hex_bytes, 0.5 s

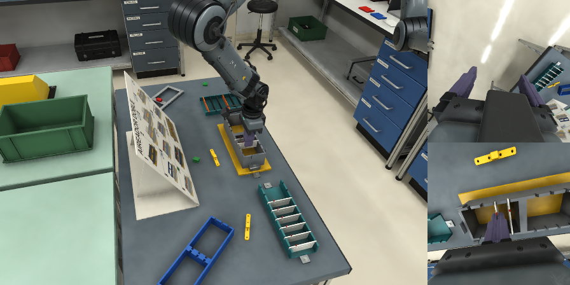R 129 716 792, -1 100 0, -26 0 97, 2. L 588 477 587, 0 100 0, -83 0 -55, 94. Base. Camera 1631, 1 67 74, 100 -1 0

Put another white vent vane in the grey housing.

80180380A7FF7F7800DA3800800800800800800000800800800
